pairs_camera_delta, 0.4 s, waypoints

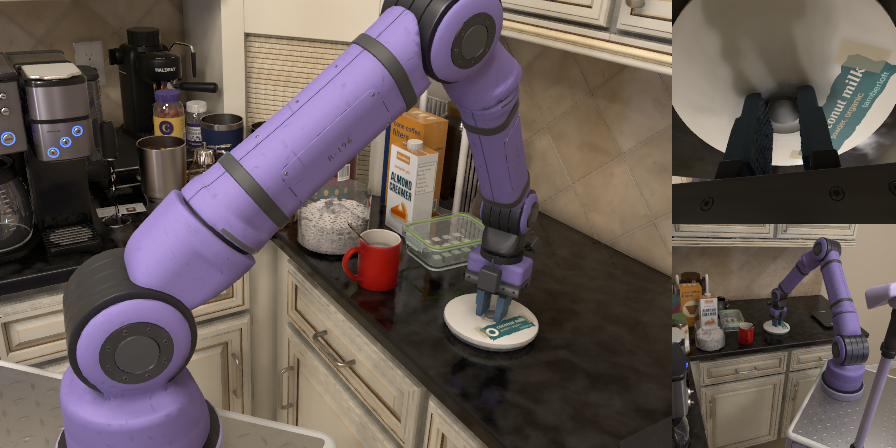R 268 145 1137, -4 91 42, 81 28 -51, 22. Camera 641, 4 -90 -42

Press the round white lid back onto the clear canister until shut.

position x=-21 y=-113 z=-31 rotation rx=+0.2 ry=+0.2 rz=-0.4 grip=-22
